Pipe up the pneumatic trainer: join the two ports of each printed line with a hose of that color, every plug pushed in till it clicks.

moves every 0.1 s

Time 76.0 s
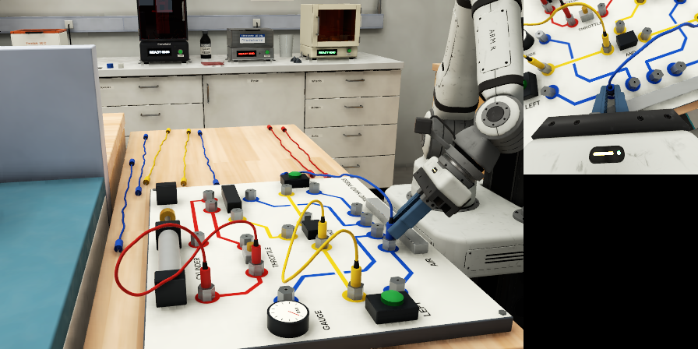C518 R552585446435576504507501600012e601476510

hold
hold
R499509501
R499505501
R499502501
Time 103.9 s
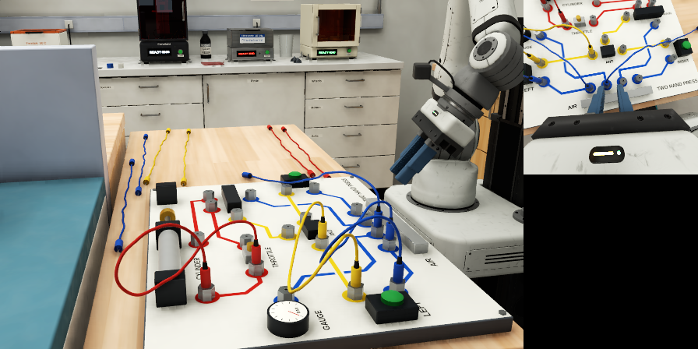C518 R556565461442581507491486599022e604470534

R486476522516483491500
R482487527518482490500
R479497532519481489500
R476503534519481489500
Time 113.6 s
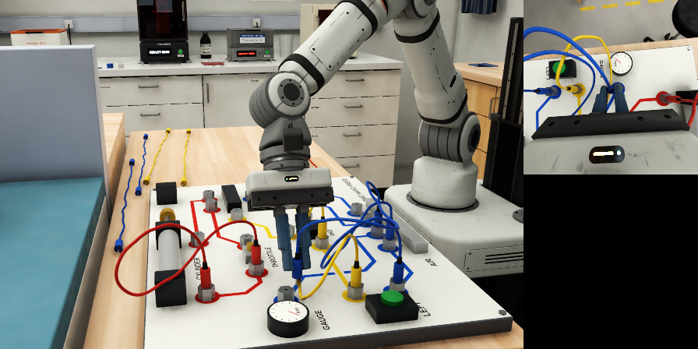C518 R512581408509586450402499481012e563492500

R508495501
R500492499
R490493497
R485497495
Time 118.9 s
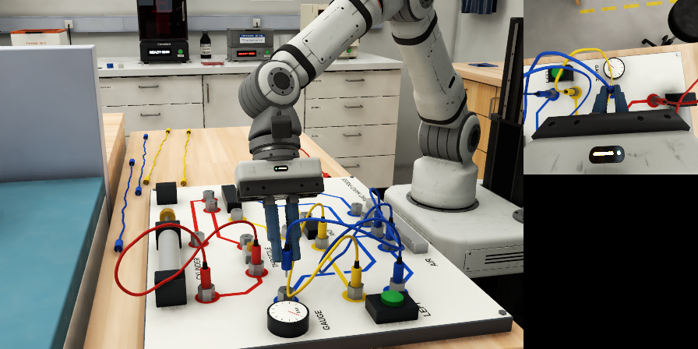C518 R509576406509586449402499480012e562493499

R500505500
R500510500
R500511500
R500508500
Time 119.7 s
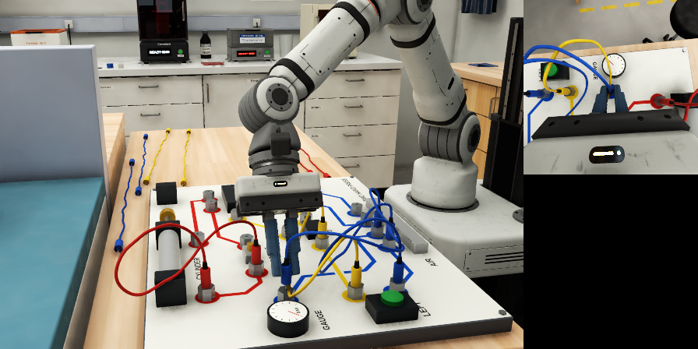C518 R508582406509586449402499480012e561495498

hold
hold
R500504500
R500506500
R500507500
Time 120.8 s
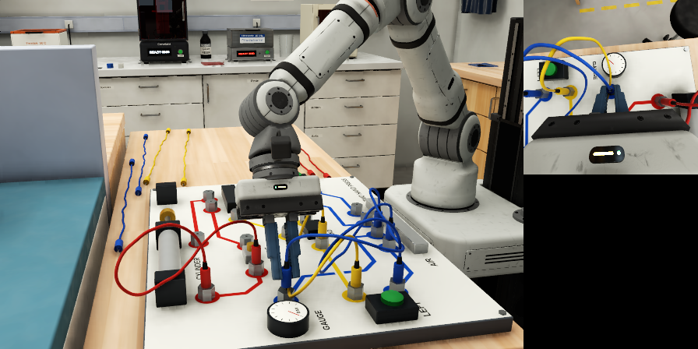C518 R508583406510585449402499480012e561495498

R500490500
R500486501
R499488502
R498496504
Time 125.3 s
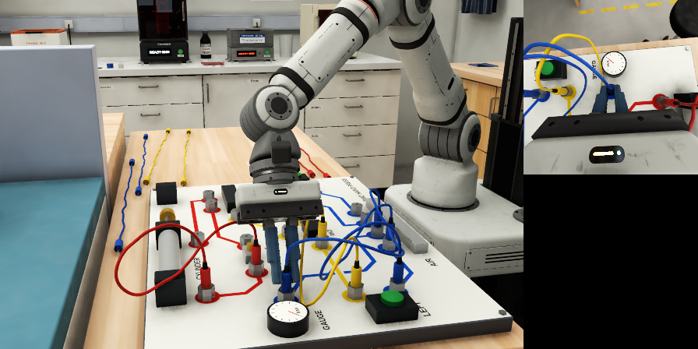C518 R508585406509584447402499481012e560496497

R500516500
R500512500
R500508500
R500503500
R500498500
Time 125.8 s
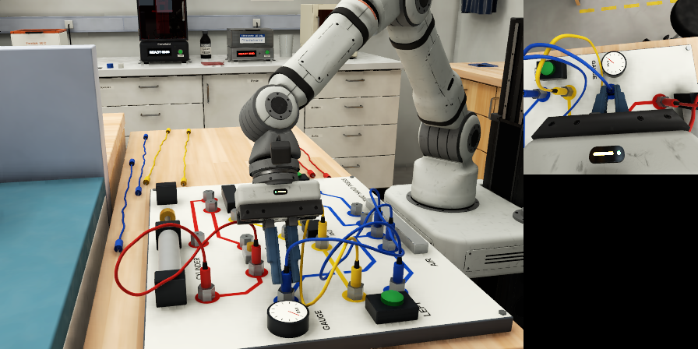C518 R508585406510585448402499480012e560496498

hold
hold
R500499500501500500510
hold
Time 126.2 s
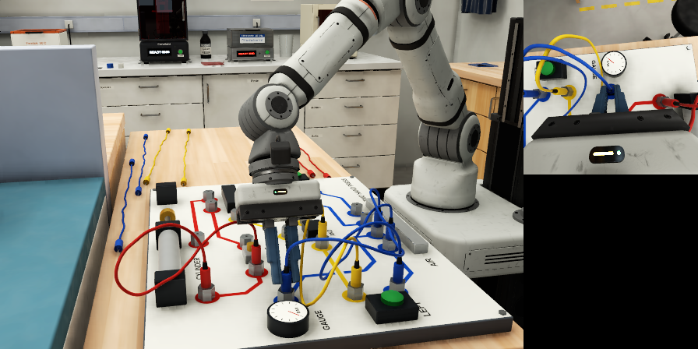C518 R508585406510586449402499480013e560496497

R500500500
R500501501
R499498503
R499493507
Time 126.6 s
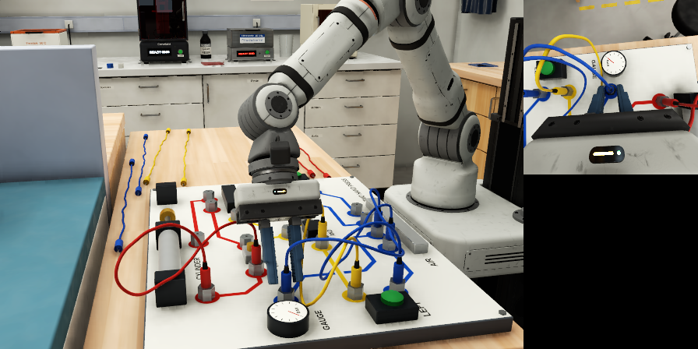C518 R508584406510586450402500480022e560496497

R498484512499501500500
R497475515498502500500
R496464514497503500500
R497457511497505500500
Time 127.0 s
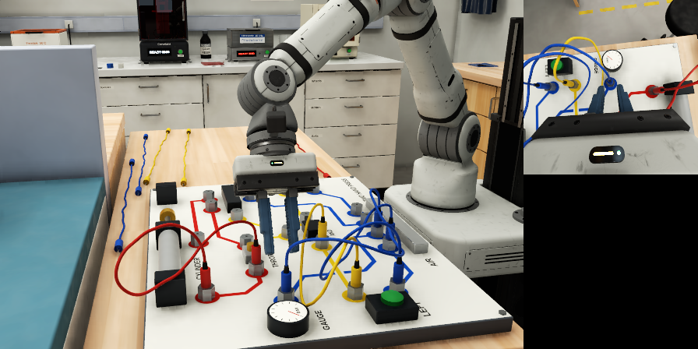C518 R507574412508585447401499483022e563490504

R498451507496506499500
R498447504495508498500
R497446502494510496500
R497449504495512493500
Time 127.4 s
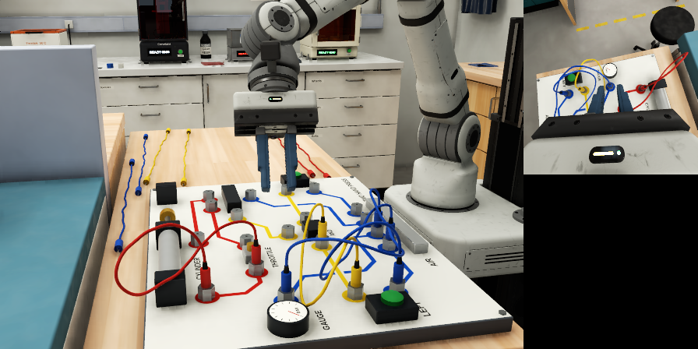C518 R506552414504580441400501495022e569484511

R495457511496515490500
R492466520498517487500
R488480530500519484500
R485493538502521482500
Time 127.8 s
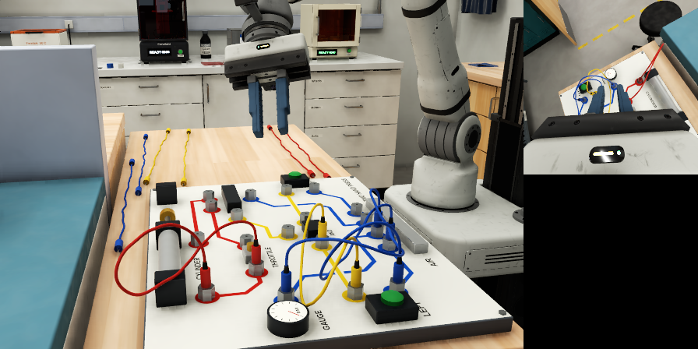C518 R503537422503578437404520519022e571480518

R483504543503522481500
R483510546504522481500
R483514547504521480500
R483515547504521480500
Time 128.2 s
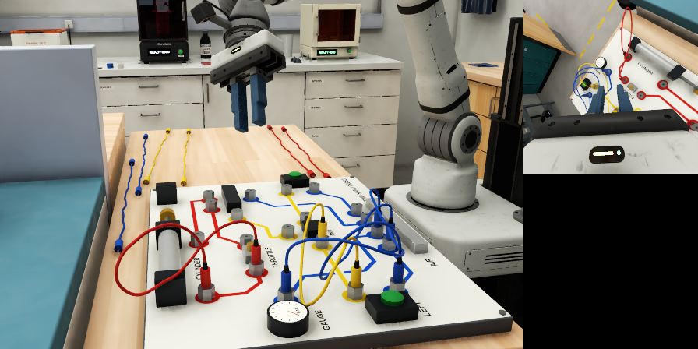C518 R495541442506579439425543549022e570479525

R483516546504521480500
R483516546504522481500
R483516546504522481500
R483516546503522481500
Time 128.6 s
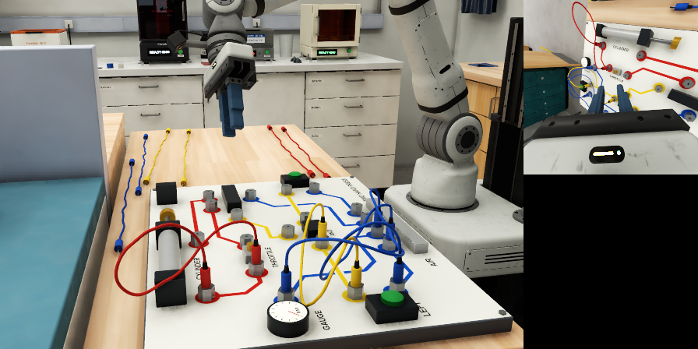C518 R488547462510580441460558571022e566479530

R483517545503522480500
R483516545503522480500
R483515545503521481500
R483516545502522481500
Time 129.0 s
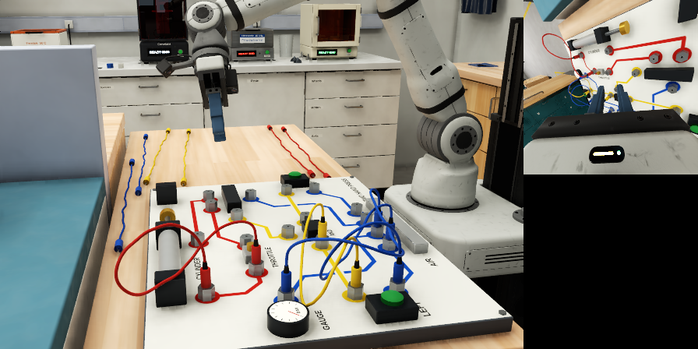C518 R481554481514579440503560580022e559482536

R482516546502522481500
R482516546502522481500
R482516547501522481500
R482516547501522481500
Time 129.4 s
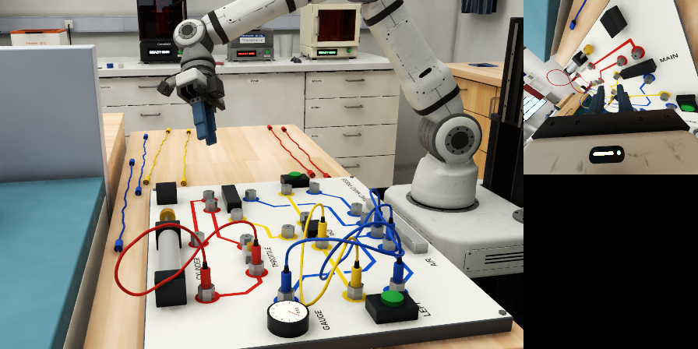C518 R473561501516576436545552573022e551486544

R481516547500521481500
R481516546500521481500
R481516547500520481500
R481516548500520482500
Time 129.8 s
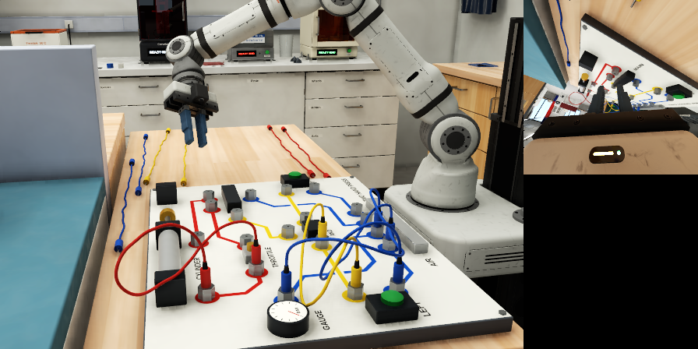C518 R465568521516571431578533553022e541494553

R481517547500520483500
R482517546499519483500
R483518541499517485500
R484519535499514487500
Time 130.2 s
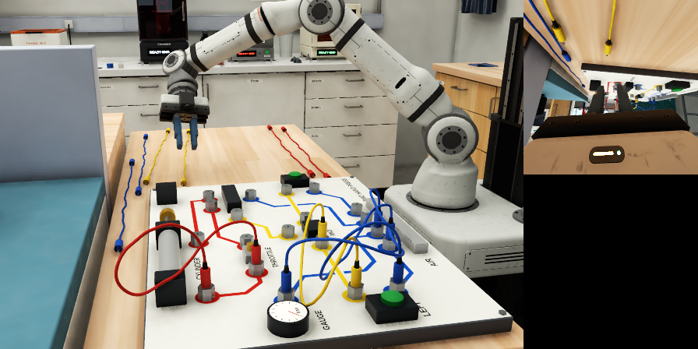C518 R457576541514566426595512528022e533504565

R489519524500511491500
R493518515500508494500
R496513507500504496500
R498509503500502498500
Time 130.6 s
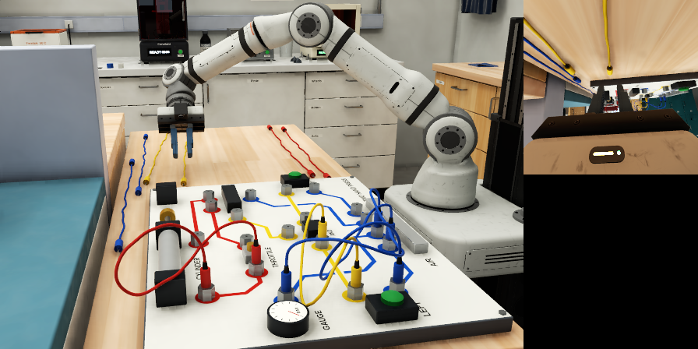C518 R453583549512564424599501516022e529511570

R499504500
hold
hold
hold
hold
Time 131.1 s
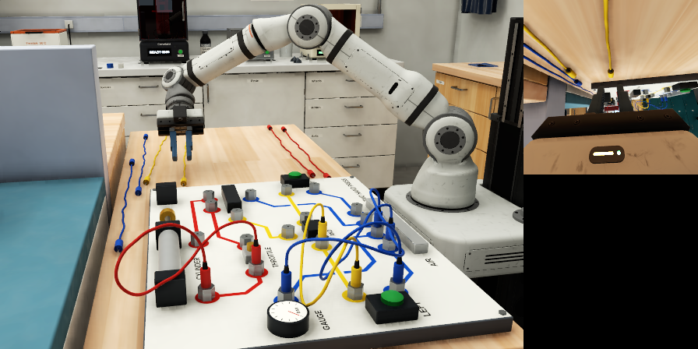C518 R453584549511564424599501516022e528511570

R501504494500501500500
R502509487
R504513482500502500500
R504516482
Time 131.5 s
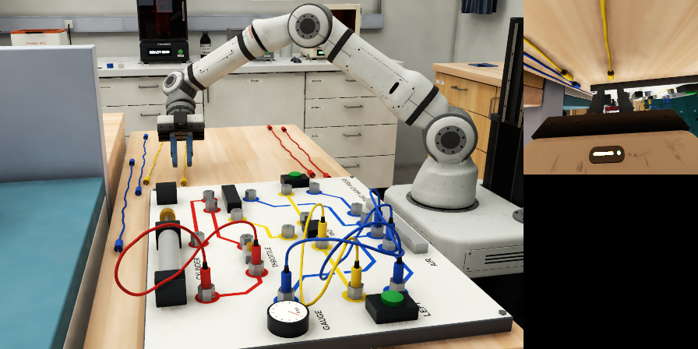C518 R453587544510564424599501514022e529510568

R503517487500502500500
R501517493
R501513498
R500509500
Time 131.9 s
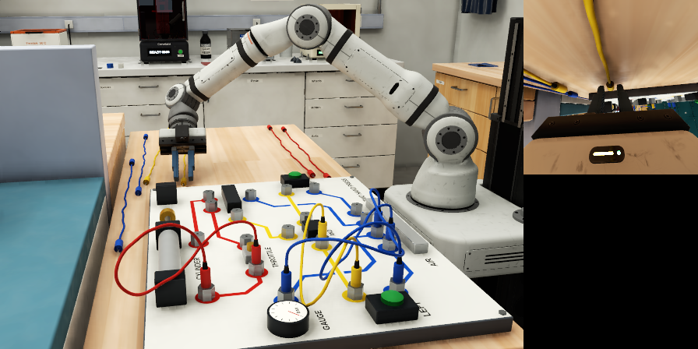C518 R454594540509564424599501512022e527511566

R500505500
hold
R500502500
R500502500500500500478
hold
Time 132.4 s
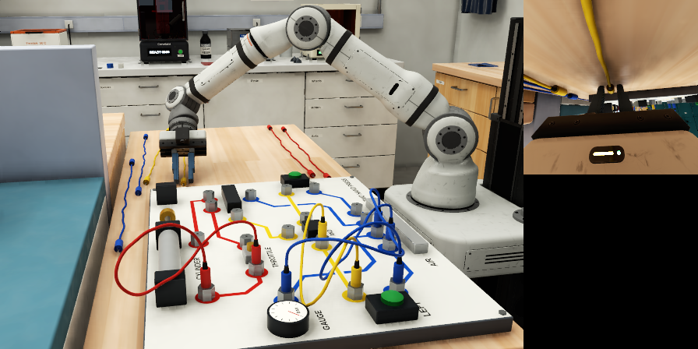C518 R454595540509564424599501512022e527512566

hold
hold
hold
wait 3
R500497499501500501500
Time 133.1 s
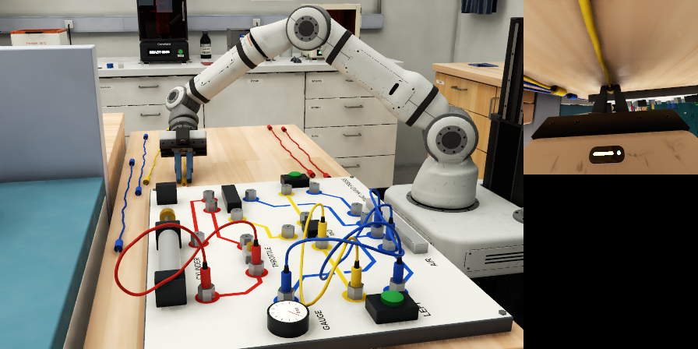C518 R454595540509564424599501512012e527512566

R501492498502499501500
R504481494504497503500
R506472490507495506500
R511467483512493509500
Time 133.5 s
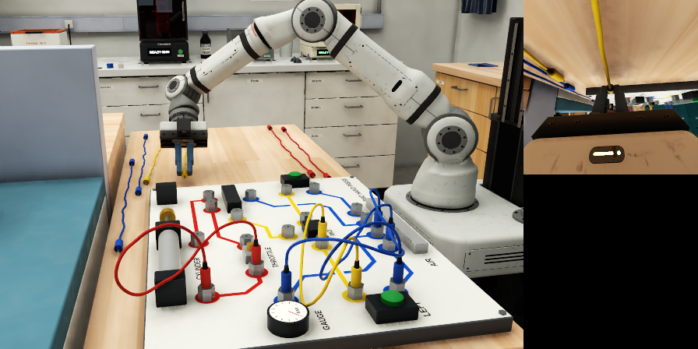C518 R456588538508569428599505516012e531505563

R515466477515490512500
R518470471518488514500
R520476466520487515500
R522481462520486516500
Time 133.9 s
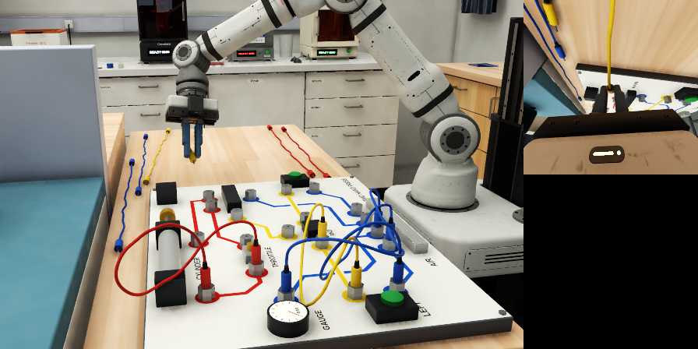C518 R463576526503586449592518535012e546489551

R524485460520486516500
R524488459520486516500
R524489458520487516500
R524490458520487516500
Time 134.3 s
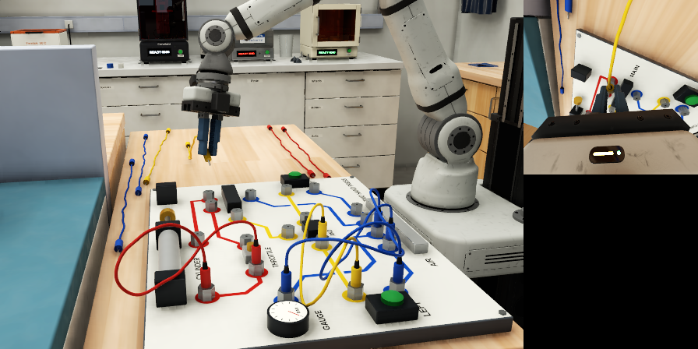C518 R473570508488596476577524559012e564479539

R523490458519486515500
R522491458519486515500
R521494460520487516500
R520499464520486516500
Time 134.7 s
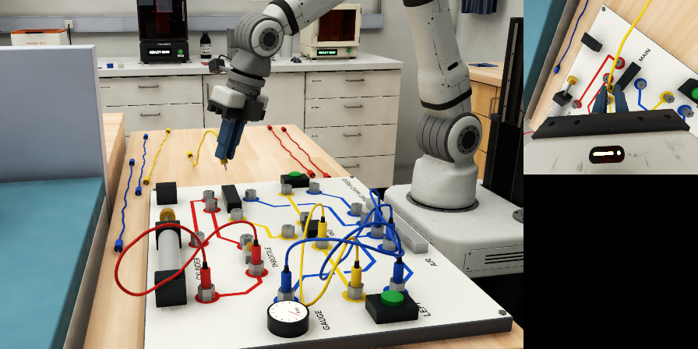C518 R482567493471596497560520577012e577475531

R516504468520486516500
R511511474518488515500
R508516479516489513500
R504519486513491510500
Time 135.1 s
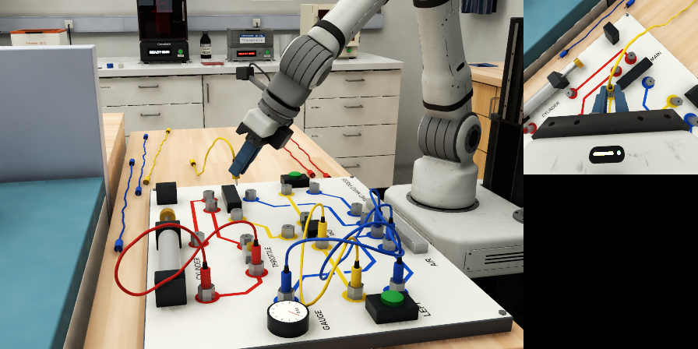C518 R489571479447583517539506592012e579476522

R501518492509493507500
R499514497505496504500
R499508500502499502500
R500504500501500501500
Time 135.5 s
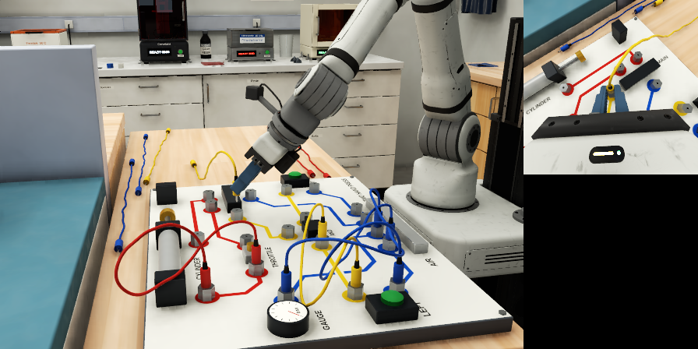C518 R489577476440577521533500594012e577478518

hold
hold
hold
hold
R500503500
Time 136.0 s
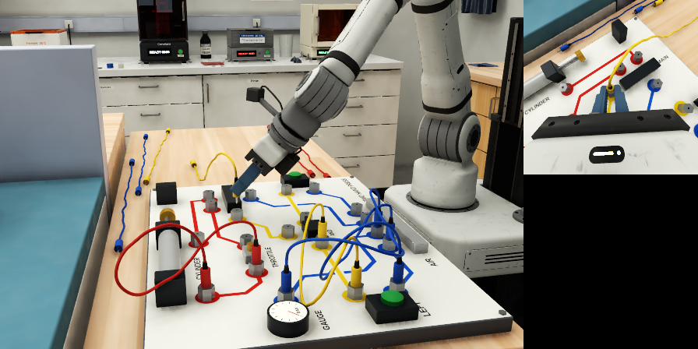C518 R489578476439577521533500595012e577478517

R500507500
R500508500
R500506500
R500506501
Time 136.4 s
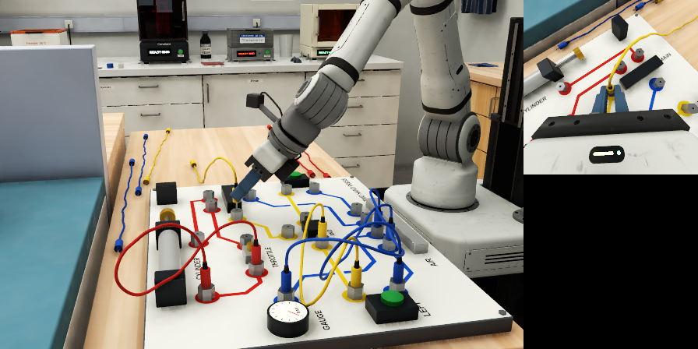C518 R489580476439577521533500595012e576479516

R500506501
R500505500
R500504500
hold
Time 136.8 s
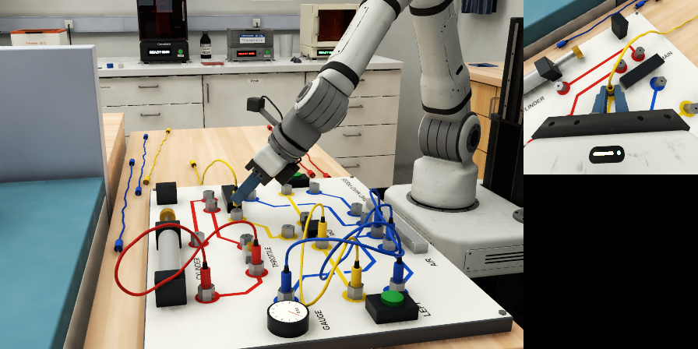C518 R489582476439576521533500594012e575479515

hold
R500507500
R500511500
R500515500
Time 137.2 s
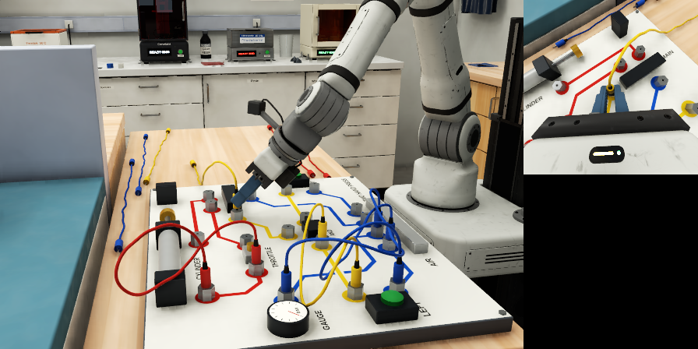C518 R489583476438576521533500594012e575480515

R500516500
R500518500
R500518500
hold
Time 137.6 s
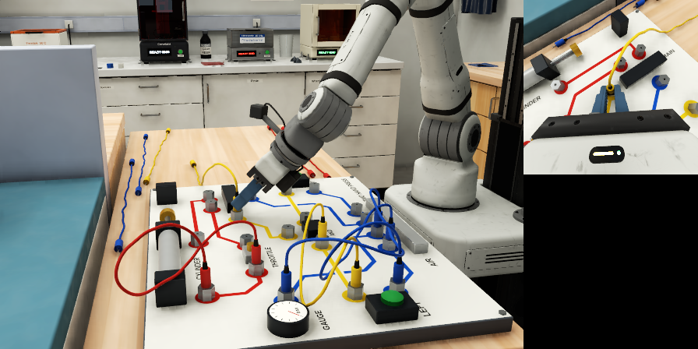C518 R489584476437575521533501594012e574480514

hold
R499510500
R500506500
R500503500
